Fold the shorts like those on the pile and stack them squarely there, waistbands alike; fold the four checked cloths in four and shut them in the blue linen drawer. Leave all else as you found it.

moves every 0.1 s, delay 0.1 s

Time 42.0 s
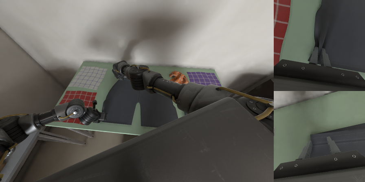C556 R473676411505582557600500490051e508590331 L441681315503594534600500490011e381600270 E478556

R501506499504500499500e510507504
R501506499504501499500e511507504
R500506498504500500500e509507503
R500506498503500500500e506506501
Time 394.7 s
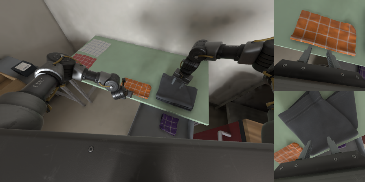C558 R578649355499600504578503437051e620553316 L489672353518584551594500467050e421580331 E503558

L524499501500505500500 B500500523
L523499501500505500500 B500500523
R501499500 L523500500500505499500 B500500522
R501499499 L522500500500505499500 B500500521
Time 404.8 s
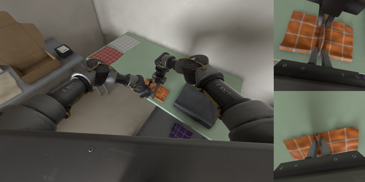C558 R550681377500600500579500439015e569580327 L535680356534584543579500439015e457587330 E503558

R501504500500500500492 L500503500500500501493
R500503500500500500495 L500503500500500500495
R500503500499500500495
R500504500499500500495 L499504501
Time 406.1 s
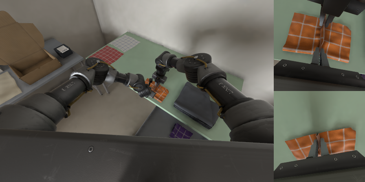C558 R550678376500600500579500439010e571578327 L534677356534584543579500439004e456585329 E503558

R500487499 L500486500
R500487500 L500487500
R500487500 L500488500
R500488499 L500489500
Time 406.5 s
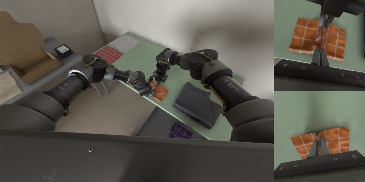C558 R550673376500600500579500439010e574574328 L534672356534584543579500439004e455582331 E503558

R500490499 L500490499
R500492500 L499492499
R500495500 L500495500
hold
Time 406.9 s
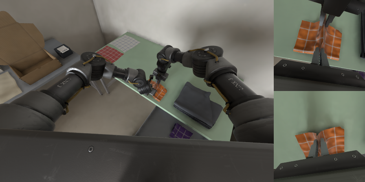C558 R550669376500600500579500439010e576571329 L534668356534584543579500439004e455580332 E503558

hold
R500500500
hold
R499497500 L499497500
R499493499 L499492499
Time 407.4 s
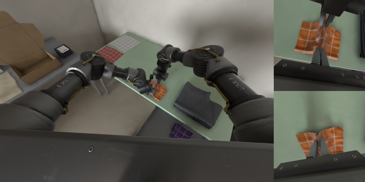C558 R550668376500600500579500439010e576570329 L534668356533584543579500439004e455579332 E503558

R499487499 L499487499
R500484499 L499484499
R499481499 L499482499
R499480499 L499481499
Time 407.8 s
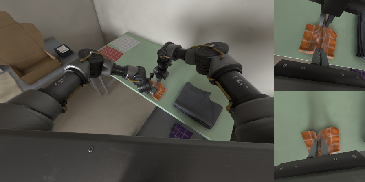C558 R549663376500600500579500439010e578567329 L534662356534584543579500439004e454577333 E503558

R498479499 L498479499
R498478499 L498478499
R498478499 L498477499
R499478499 L499478499
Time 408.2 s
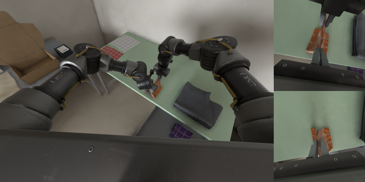C558 R549654375500600500579500439010e581560330 L533653355534584543579500439004e452570335 E503558

R499479499 L499480499
R499480499 L499481499
R498483499 L499483499
R499485499e501485499 L498485499
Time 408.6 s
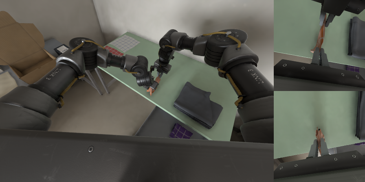C558 R548647375500600500579500439010e582556330 L533646355534584543579500439004e452566335 E503558

R499489499 L499489499
hold
hold
hold
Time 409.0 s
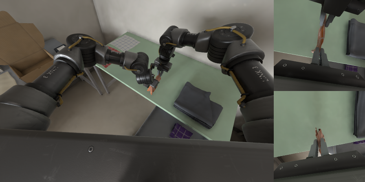C558 R548643375500600500579500439010e583552330 L533642355534584543579500439004e452563336 E503558

hold
hold
hold
hold
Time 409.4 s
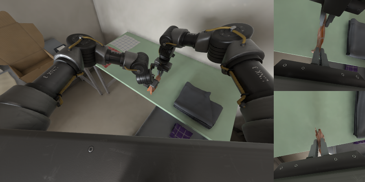C558 R548643375500600500579500439010e582552330 L533642355533584543579500439004e452563336 E503558

hold
hold
hold
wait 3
R497498493500502500500 L496499494500502500500
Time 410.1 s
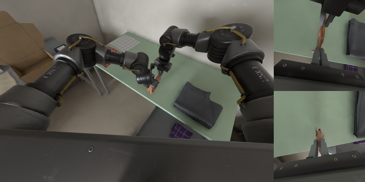C558 R548644375500600500579500439010e582552330 L533642355534584543579500439004e452563336 E503558

R495497485500504499500e508494499 L492498487500504500500e492494501
R493497479500505499500e510490498 L489497482500506500500e488493501
R492497475500506500500e510491498 L488496479499506500500e487496501
R491496473500507500500 L487496477499507500500e484499501
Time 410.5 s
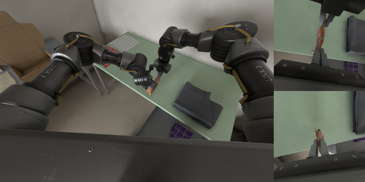C558 R546643370501600500576499435010e585550329 L530642351535584542576500435004e449561336 E503558

R491496471499507500500e509493498 L486497475499507500500e483499502
R491497469499508500500e506491498 L485497474500508500500e483499501
R490498467499508500500 L484497473500509500500e482498501
R489498465499509499500 L483498471499509499500e481499499
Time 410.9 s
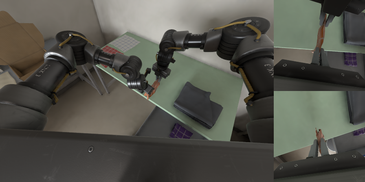C558 R542642357501600500568499427010e589547328 L524640340540584537569499427004e441561337 E503558

R488498464499509499500e501496500 L483499470499510499500e480500499
R489499463499510499500e497492500 L484499470499510500500e481503500
R489500462499510500500e497493500 L484499470499511500500e481505498
R489501462499511500500 L484500470499511500500e481506498
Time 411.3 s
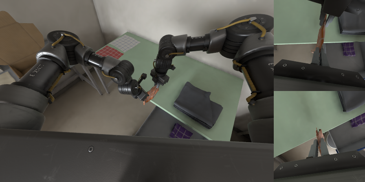C558 R538641345502600499560498420010e589545328 L518640330544584531560498420004e435561337 E503558

R489500463499511500500 L485501470499511499500e481505497
R490500464498510499500 L486501472499510499500e482506497
R490500465498509499500 L486500473499510500500e483507498
R490501467498509500500 L487501474499510500500e484509497
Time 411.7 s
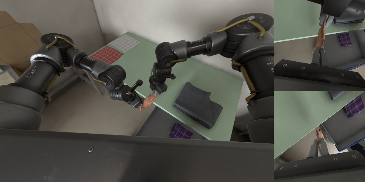C558 R534641330502600498548497412010e587546329 L512640318549584524548497412004e428563336 E503558

R491501469499509500500e489498502 L488501476499509500500
R492501471499508500500e484493501 L489501478499508500500
R493501473499507499500e484494502 L490501479499508500500
R494501476499507499500e488499502 L491501482499507499500
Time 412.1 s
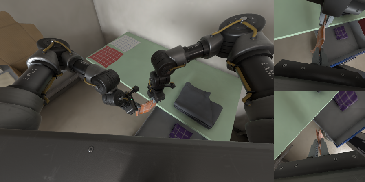C558 R531642318502600496537496407010e583545329 L507640309552584517537496407004e423566335 E503558

R494500480499506500500 L493500485499506499500
R497501487 L496501491
L499500496
hold
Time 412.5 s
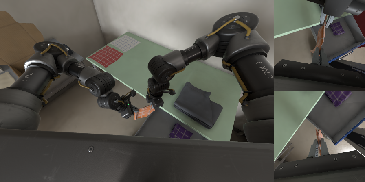C558 R529642310502600495529495405010e579546330 L505641303553584512529495404004e419569333 E503558

hold
hold
R499500500
B500500499
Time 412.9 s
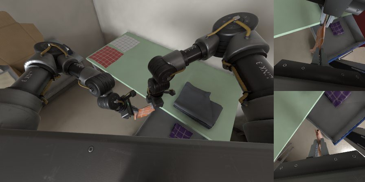C558 R529642310502600495529495405010e579546330 L504641303553584512529495405004e418569333 E503558

B500500494
B500500484
B500500473
R502500500 B500500463
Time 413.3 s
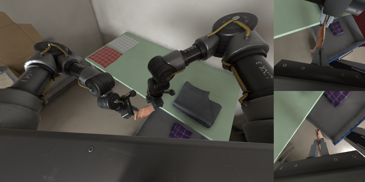C558 R529642310502600495529495405010e579546330 L505641303553584512529495405004e419569333 E503558

B500500455
L501500500500501500500 B500500447
L501500499 B500500439
B500500433
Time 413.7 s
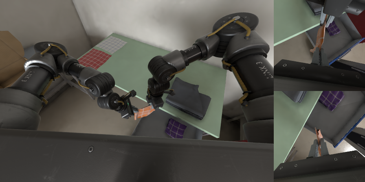C558 R529642310502600495529495405010e579546330 L504641303553584512529495404004e418569333 E503558

R501500499 B500500427
R501500499500501500500 L501500500 B500500424
R501500499 B500500421
B500500420
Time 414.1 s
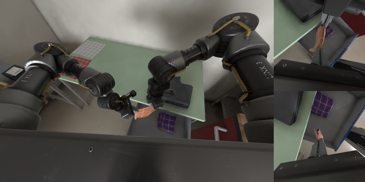C558 R529642310502600495529495404004e579546330 L505641303554584511529495404004e418569333 E503558

B500500419
B500500420
B500500423
B500500426
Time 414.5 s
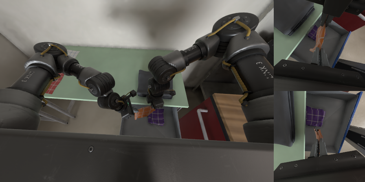C558 R529642310502600495529495404004e582546328 L505641303554584511529495404004e422569336 E503558

B500500430
B500500437
B500500443
B500500452
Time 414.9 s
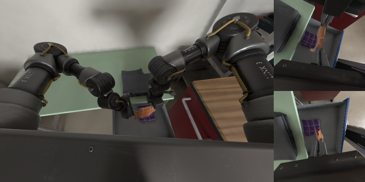C558 R529642310502600495529495404004e579546330 L505641303553584511529495404004e418569333 E503558

B500500462
B500500471
R498500500 B500500480
B500500490
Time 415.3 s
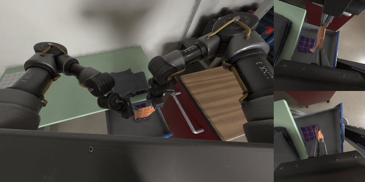C558 R529642310502600495529495404004e579546330 L504641303553584511529495404004e418569333 E503558

L498499500
hold
hold
hold
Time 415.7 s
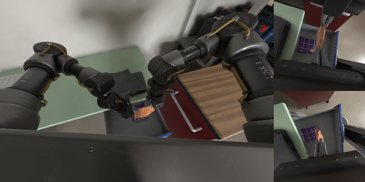C558 R529642310502600495529495404004e579546330 L504641303554584511529495404004e418569333 E503558

hold
hold
hold
hold
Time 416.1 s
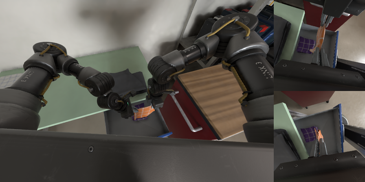C558 R529642310502600495529495404004e579546330 L504641303554584511529495404004e418569333 E503558

R503502494 L503502494
R506504488499500500500 L506504488499500500500
R508506483498500500500 L508507483498500500500
R509507483 L509508482498500499500
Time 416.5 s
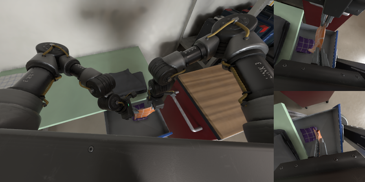C558 R530643308502600494529494404004e580547330 L505641301554584511529494404004e421570334 E503558

R509509481498500499500 L509510480498500499500
R508511481498500499500 L509511480498500499500
R508513480497499499500 L509513480
R509515480 L509515480498500500500
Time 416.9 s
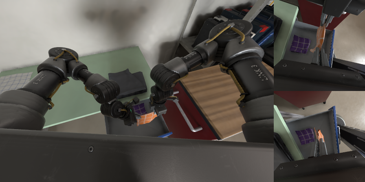C558 R533646301503600492529491405004e580551330 L509645293554583509529491405004e427576333 E503558

R509517480497500499500 L509517480497500499500
R509518481497500499500 L508518480497499499500
R506519482497500499500 L506520482497499499500
R505520483497500499500 L506521483497500499500
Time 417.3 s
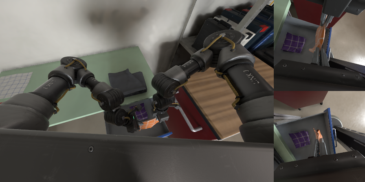C558 R536653293504599488529488405004e580558330 L512652286555583506529488405004e431586331 E503558

R505523484496500499500 L505524485496500499500
R505526486495500499500 L504525486495500498500e476538475
R504527487495500498500 L504526487495500498500
R504527488495500498500e500524495 L504526488495500498500
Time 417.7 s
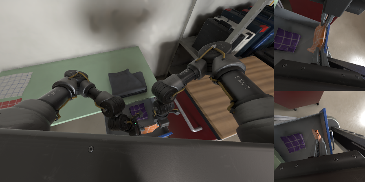C558 R538662287505598483529482406004e581568329 L514661279556583502529483406004e427601323 E503558

R504525486495500498500e500522495 L504525487495500498500
R505523485495500499500e501521494 L504523485495500497500
R505521486496500499500 L504522485495500498500
R504521488496500499500 L504520487495500498500
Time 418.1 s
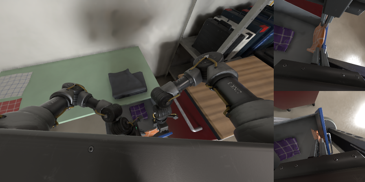C558 R540672281507597476529475407004e581578326 L516671274558582496529476407004e420612313 E503558

R503520491495500499500 L503519491496500498500
R502519495495500499500 L501518495496500498500
R500516497496500499500 L501517497496500499500
R500515498497500499500 L500515498496500499500
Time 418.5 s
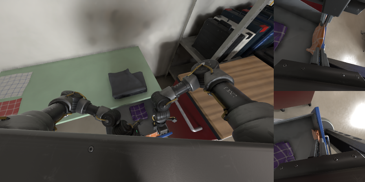C558 R541680278509595470528469409004e582585324 L517679270560580492528470409004e417619306 E503558

R500509499498500499500 L500509499
L500504500
R500500500
hold
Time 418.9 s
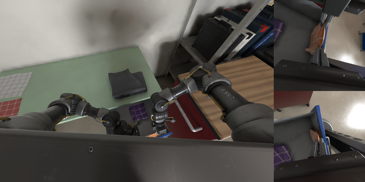C558 R541684277510594467528466410004e581588323 L517683270560579489528466410004e416620304 E503558

hold
hold
hold
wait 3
R499503501 L499502502499500499500
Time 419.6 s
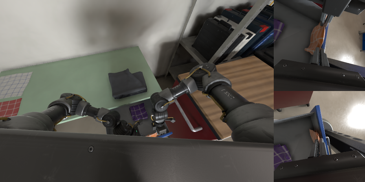C558 R541684277510594467528466410004e581588323 L517683270560579489528466410004e416620304 E503558

R499505503499500500500 L498505503498500499500
R498507505498500499500 L498507505497500499500
R498507506498500499500 L498507506
R498506507498500499500 L498506507498500499500
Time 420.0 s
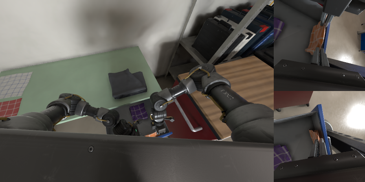C558 R541686279511593466528464411004e581588323 L517685271561578487528463411004e415620304 E503558

R498505508 L497505509
R497504510 L497504510
R496504512 L496504511
R496504513 L496504513
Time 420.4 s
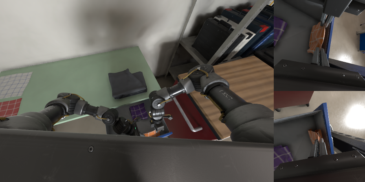C558 R540688282511593464527463411004e580589323 L516687275562577486527462412004e413619304 E503558

R496504514 L496504514
R496505514 L496505514
R496506514 L496506513
R496507513 L496507513
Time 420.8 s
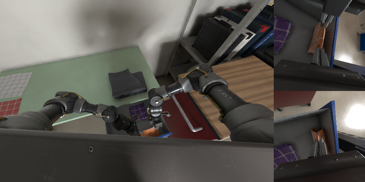C558 R538690288511593464527463411004e578589323 L514689280562577486528462412004e412617305 E503558

R496508513 L496508513
R495509513 L496509513
R495509513 L496510513
R496510513e497509496 L496510513
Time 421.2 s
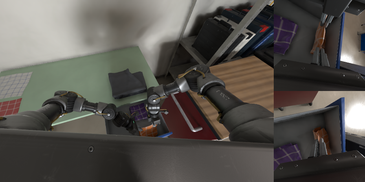C558 R536693293511593464527463411004e576590323 L513692285562577486527462412004e411616306 E503558

R497510513e498510495 L496510513
R497511512 L496510512
R496511512 L496511512
R496511511 L496511512
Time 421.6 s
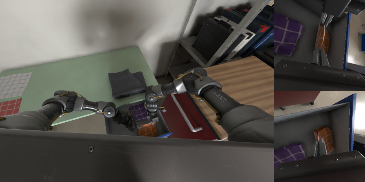C558 R535697298511593464527463411004e574593321 L511696290562577486527462412004e411616306 E503558

R496511511 L496511512
R497511511 L497511511
R497511511 L497511510
R497511510 L497511509
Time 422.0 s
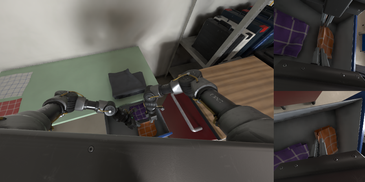C558 R534702302511593464527463411004e570595320 L510701295562577486527462412004e411616306 E503558

R497511509 L497511509
R497510509 L497510509
R497509509 L498509508
R498509509 L498509508
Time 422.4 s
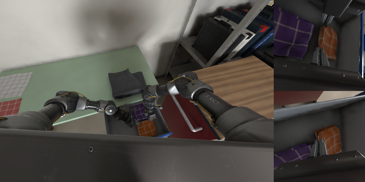C558 R532706306511593464527463411004e565598319 L508705299562577486527462412004e413617306 E503558

R498509508 L498509507
R498508507 L497508508
R498507507 L497507507
R498506506 L498506507
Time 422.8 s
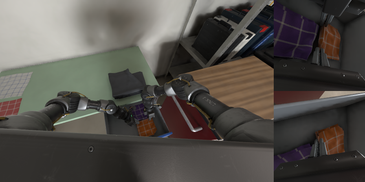C558 R532710309511593464527463411004e562600317 L507709302562577486527462412004e414618306 E503558

R498506505 L498506506
R499504503
hold
R500500500
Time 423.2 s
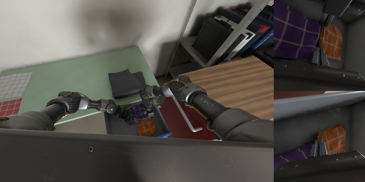C558 R531711311511593464527463411004e560601316 L507710303562577486527462412004e415618306 E503558

hold
hold
hold
hold
R501501500
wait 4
R500499500500500500505 L500500501500501500510
R500498501500500500510
R500497501 L500499501
